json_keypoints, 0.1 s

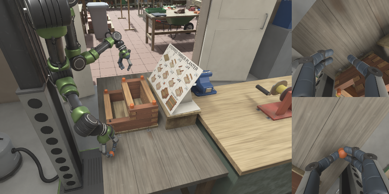R 211 -334 881, 13 -13 -98, -78 -63 -2, 9, tips 0 -10 143, 12 17 146, -12 15 146. L 394 340 993, 0 -1 -100, 70 -71 0, 35, tips 0 27 145, 12 -25 146, -12 -26 146. Base. Camera 230 -921 1626, 21 78 -59, 97 -25 1
{"right": {"points": [195.1, -318.2, 998.6, 221.9, -325.1, 881.0, 199.3, -343.4, 880.5], "thumb": [0.0, -10.3, 143.3], "index": [11.5, 16.7, 146.0], "middle": [-11.5, 15.2, 146.0]}, "left": {"points": [394.0, 340.6, 1112.8, 413.1, 320.3, 992.9, 374.5, 359.4, 992.7], "thumb": [0.0, 26.6, 145.4], "index": [11.5, -25.3, 146.1], "middle": [-11.5, -25.6, 146.4]}, "base": [0.0, 0.0, 0.000]}

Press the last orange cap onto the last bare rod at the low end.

{"right": {"points": [224.1, -369.3, 1028.2, 253.6, -381.4, 912.1, 236.4, -391.4, 910.5], "thumb": [0.0, 17.0, 126.9], "index": [11.5, -10.3, 133.0], "middle": [-11.5, -10.7, 133.0]}, "left": {"points": [394.3, 339.6, 1113.0, 413.4, 319.3, 993.1, 374.8, 358.5, 993.0], "thumb": [0.0, 26.7, 144.9], "index": [11.5, -25.6, 146.2], "middle": [-11.5, -25.6, 146.5]}, "base": [-0.1, 0.0, 0.000]}
